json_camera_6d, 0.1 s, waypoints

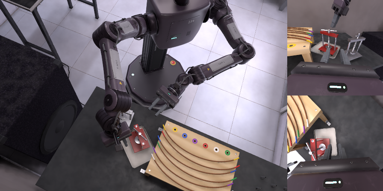R -91 210 923, 16 62 77, -90 42 -15, 22. L 49 74 1043, -70 69 -18, -72 -65 25, 33. Camera 1074, 7 -43 -90
{"right": {"position": [-0.091, 0.210, 0.923], "rotation": [0.413, 0.663, -0.625, -0.896, 0.419, -0.147], "gripper": 0.022}, "left": {"position": [0.049, 0.074, 1.043], "rotation": [-0.055, -0.301, -0.952, -0.716, -0.653, 0.248], "gripper": 0.033}}

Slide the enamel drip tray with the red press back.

{"right": {"position": [-0.091, 0.210, 0.923], "rotation": [0.411, 0.663, -0.626, -0.897, 0.417, -0.148], "gripper": 0.022}, "left": {"position": [0.054, 0.068, 1.045], "rotation": [-0.062, -0.302, -0.951, -0.714, -0.652, 0.253], "gripper": 0.033}}
